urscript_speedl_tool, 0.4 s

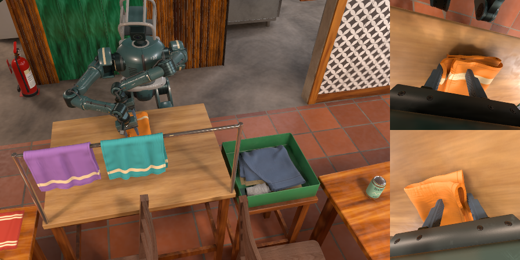R -327 1422 1443, 18 97 15, -96 21 -19, 51. L -352 1421 1571, 26 96 -9, 95 -24 19, 48. Base. Camera 2242, 1 69 72, 100 -1 0

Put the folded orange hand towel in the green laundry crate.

speedl(in_tool([0.001, -0.016, 0.005, 0.14, 0.01, -0.02]), a=5) # right
rq_move(166) # right
speedl(in_tool([0.000, 0.015, 0.004, -0.15, -0.01, 0.02]), a=5) # left
rq_move(164) # left
set_base([0.000, 0.000, 0.000])
